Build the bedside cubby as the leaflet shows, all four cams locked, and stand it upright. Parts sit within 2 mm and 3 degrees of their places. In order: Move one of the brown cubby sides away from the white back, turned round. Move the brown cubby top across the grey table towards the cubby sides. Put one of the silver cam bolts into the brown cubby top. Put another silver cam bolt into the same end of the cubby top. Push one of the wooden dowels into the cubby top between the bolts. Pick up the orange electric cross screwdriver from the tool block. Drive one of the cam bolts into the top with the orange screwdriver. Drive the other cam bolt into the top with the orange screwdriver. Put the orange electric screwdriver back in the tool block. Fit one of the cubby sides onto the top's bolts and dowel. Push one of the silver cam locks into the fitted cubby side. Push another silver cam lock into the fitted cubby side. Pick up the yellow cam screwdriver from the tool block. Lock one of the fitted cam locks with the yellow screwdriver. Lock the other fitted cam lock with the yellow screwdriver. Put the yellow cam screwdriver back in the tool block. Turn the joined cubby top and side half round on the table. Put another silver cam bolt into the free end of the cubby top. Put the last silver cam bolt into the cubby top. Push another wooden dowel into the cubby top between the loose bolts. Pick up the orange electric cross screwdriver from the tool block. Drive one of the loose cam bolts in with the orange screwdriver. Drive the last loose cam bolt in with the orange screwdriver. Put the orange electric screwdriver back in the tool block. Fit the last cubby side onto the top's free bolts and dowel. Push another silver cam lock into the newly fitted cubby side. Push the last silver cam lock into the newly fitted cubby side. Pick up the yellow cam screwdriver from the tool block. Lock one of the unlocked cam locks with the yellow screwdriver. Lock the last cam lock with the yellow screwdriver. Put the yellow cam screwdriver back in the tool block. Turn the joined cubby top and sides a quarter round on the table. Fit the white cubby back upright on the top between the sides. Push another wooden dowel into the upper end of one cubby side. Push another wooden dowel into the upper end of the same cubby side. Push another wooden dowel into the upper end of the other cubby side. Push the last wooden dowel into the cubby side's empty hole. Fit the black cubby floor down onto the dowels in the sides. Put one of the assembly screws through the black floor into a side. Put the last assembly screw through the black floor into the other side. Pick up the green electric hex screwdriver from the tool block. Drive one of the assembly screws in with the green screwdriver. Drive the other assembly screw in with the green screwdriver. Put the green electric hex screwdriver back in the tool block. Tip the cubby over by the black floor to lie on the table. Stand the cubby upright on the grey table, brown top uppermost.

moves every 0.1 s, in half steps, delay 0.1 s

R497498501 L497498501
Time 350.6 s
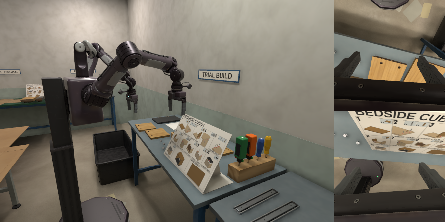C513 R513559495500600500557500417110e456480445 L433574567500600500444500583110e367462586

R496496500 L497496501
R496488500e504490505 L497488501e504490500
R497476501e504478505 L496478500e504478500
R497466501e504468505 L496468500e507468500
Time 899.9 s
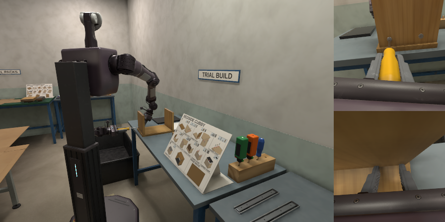C513 R442624619452585480462500592036e472514571 L411624606592504540539520410027e316554580

hold
hold
hold
hold
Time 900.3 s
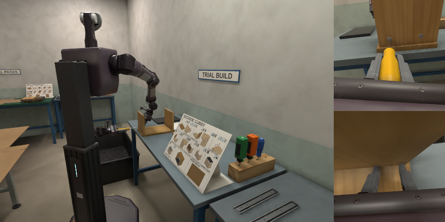C513 R442624619452585480462500592036e472514571 L411624606592504540539519410027e316554580

R479502487
hold
hold
R487500491 L506494500
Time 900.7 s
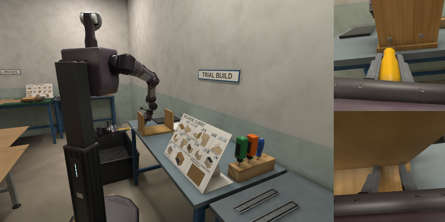C513 R442625619452585480462500592036e472514571 L411624606592504540538519410027e316554580

R494500494 L494492496
R504502496 L485496491
R510500501 L477496489
R508498501 L483498489
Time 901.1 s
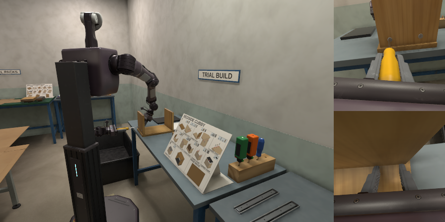C513 R442625619450584479461500592036e470516571 L409624605592504540538521410027e314554580

hold
R502498496 L498500498
hold
hold
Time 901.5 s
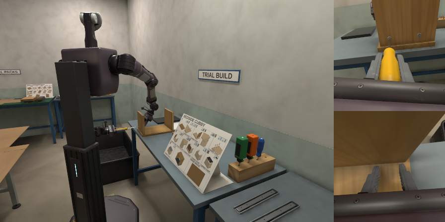C513 R443625620450584479461500592036e469516572 L407624604592503540538521410027e313553580

hold
R506486498 L486498493
R514474503 L475494486
R522460507 L465474482
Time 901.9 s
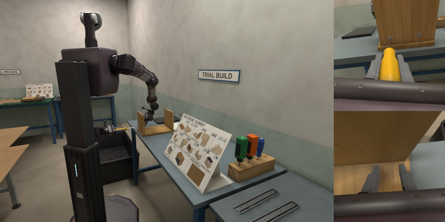C513 R444623620450584479461500592036e470515572 L405624604592504540538521410027e312553580

R528450508 L461450482
R532446508 L475424488
R530444508500502498500 L492406496e455442547
R522428505500508494500 L500398498e459438546
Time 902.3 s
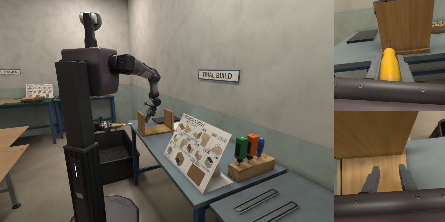C513 R450613623450584479461500592036e474509572 L399611601592504540539521410027e302546585

R512410503501514490500 L502398498e458440535
R504400498501516486500 L502398496e458442525
R502398496499518486500 L502398494e459440517
R502400498499520486500 L500396496e461440512
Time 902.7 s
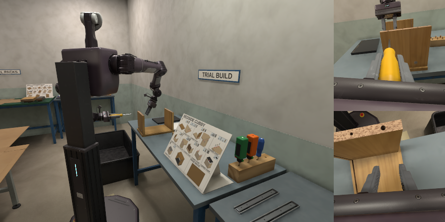C513 R453593624456588485471502596036e486495567 L399589601592504540539521410027e292532593

R502402498499518486500e525440480 L500402498
R502402498499518486500e515440481 L500420500
R504402498499518486500e511442481 L500442498
R511404491501520484500 L500470496
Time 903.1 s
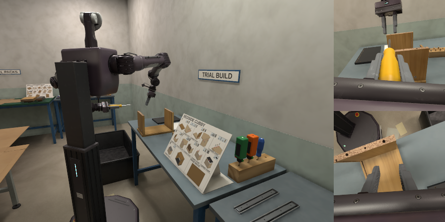C513 R453571624464593491486505599036e492481561 L399570601592504540538521410027e284520594

R517404483501522482500 L500490496
R532416468499524482500
R545428455499524482500e517442453
R558448442499524482500e520440441
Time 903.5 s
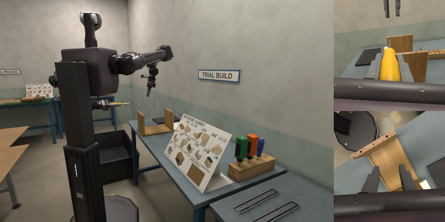C513 R459552619476597496505505600036e497470553 L399567601592503540538521410027e282517593

R567466430499524482500e522456435
R571484424499522482500e528482434
R571494424499518484500e530498434
R571500426499518486500e528506434
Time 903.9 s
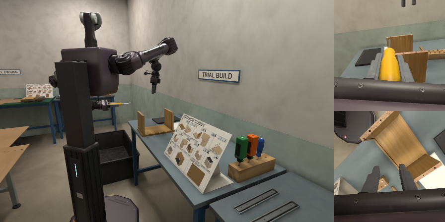C513 R474545605489599500523503597036e503461537 L399567601592503540538521410027e282517594

R569500428499518486500e524508433
R554500439499514488500
R537498456499510490500
R517498477
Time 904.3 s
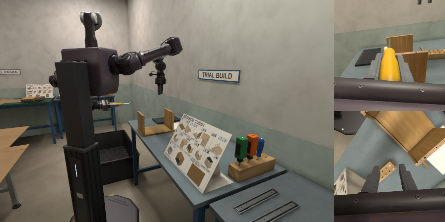C513 R487546591499600500535500594036e509462522 L399567601592503540538521410027e282517594

hold
R498500500500500500500
hold
L500498498 B500500499
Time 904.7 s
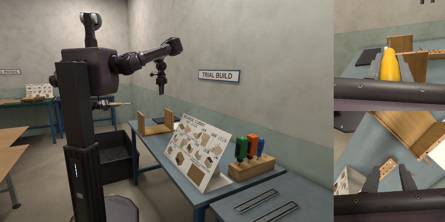C513 R489546589500600500536500593036e509463520 L399567601592503540538521410027e282517594

B500498495
B501496487
B501493478
B501490468
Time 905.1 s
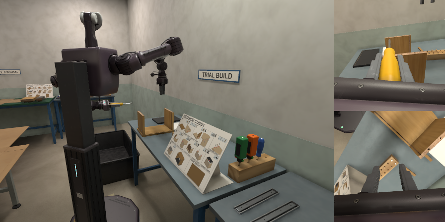C513 R491545586500600500538500592036e510463517 L402567600593503537536521409027e284517595

R504500496 B501487459
B501484452
B502482445
B502480438
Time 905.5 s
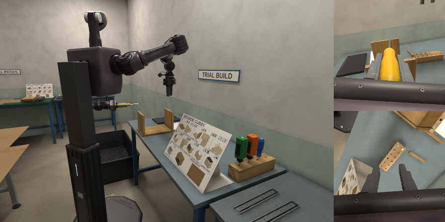C513 R509545566500600500552500585036e517463494 L423567594597503522521521404027e307517608

B501479433
B501477428
B502476425
B502475422
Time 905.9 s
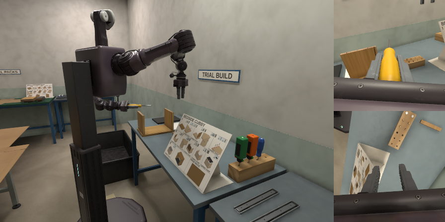C513 R525545538500600500567500574036e519463470 L446567582600503504503521402027e330517616

B501475421
B501475420
B502475421
B502475423
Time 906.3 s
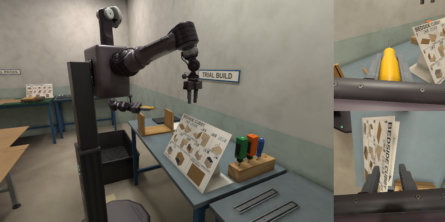C513 R538546498500600500583500555036e515463434 L472567559598503479479521404027e367517621

B501476426
B501478430
B501480436
B502481442
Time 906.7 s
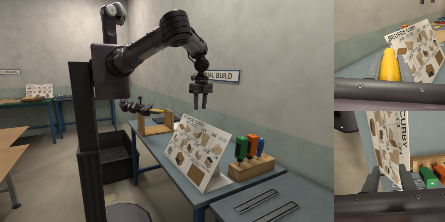C513 R541546460500600500594500535036e504463401 L490567534591504458458521412027e403517618

B502483448
B501486455
B501489463
B501492473
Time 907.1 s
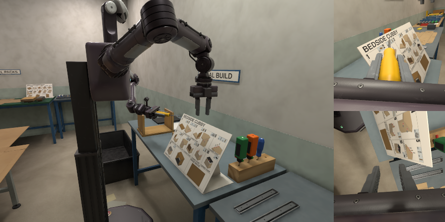C513 R538546433500600500598500520036e491463380 L499567515583504445445521419027e427517611

B501494482
B500497491
B501499495
B502499491
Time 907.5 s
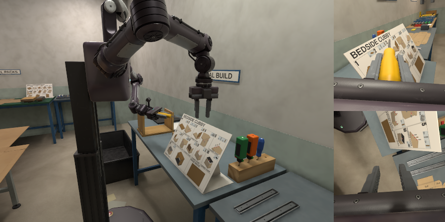C513 R536546426500600500599500516036e486463373 L501567509580504441441521422027e436517607

B505498482
B508497473
B511495464
B512494456
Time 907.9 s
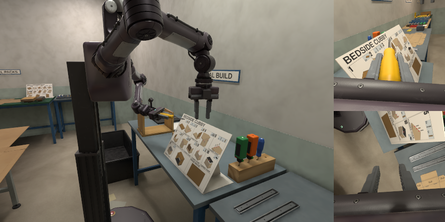C513 R534545418500600500600500509036e482463370 L505567504576503436436521426027e444517605

B514493448
B516492442
B518491436
B519491431
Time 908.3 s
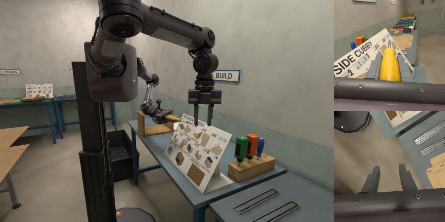C513 R529545396500600500600500493036e471463358 L514567486565503424425521437027e470517597

B520490427
B521490423
B522489421
B522489421
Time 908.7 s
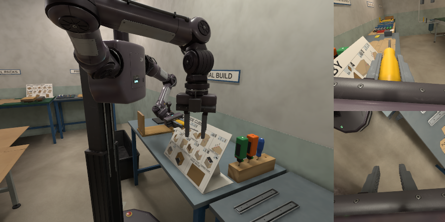C513 R517545369500600500595500470036e451463345 L523567459545503411413521456027e504517578

B522489421
B521489422
B521489423
B520490427
